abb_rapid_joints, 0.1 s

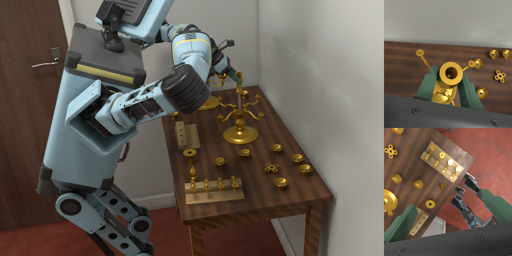R joints 147 42 -94 127 -59 90 -51, 338 -149 383, 0 0 -100, -70 -71 0, 110. L joints 114 55 -91 119 55 -66 61, 569 221 273, 65 -12 -75, -19 -98 -1, 35. Torso joints 434. Base. Camera 179 -1474 1055, 9 86 -50, 99 -15 -8
T_ROB_R: MoveAbsJ [147.5,41.9,-94.5,126.8,-59.1,89.8,-51.4], vmax, fine, tool0;
T_ROB_R: g_MoveTo 110.0;
T_ROB_L: MoveAbsJ [114.2,55.2,-90.8,118.8,54.6,-66.2,60.6], vmax, fine, tool0;
T_ROB_L: g_MoveTo 34.6;
Set_torso [434.4];
Set_base [0.0,0.0,0.0];

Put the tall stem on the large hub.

T_ROB_R: MoveAbsJ [147.6,41.9,-94.3,126.8,-58.9,90.0,-51.4], vmax, fine, tool0;
T_ROB_L: MoveAbsJ [111.9,55.2,-94.1,118.9,49.6,-63.1,63.4], vmax, fine, tool0;
T_ROB_L: g_MoveTo 0.0;
Set_torso [433.5];
Set_base [-0.1,-0.1,0.0];
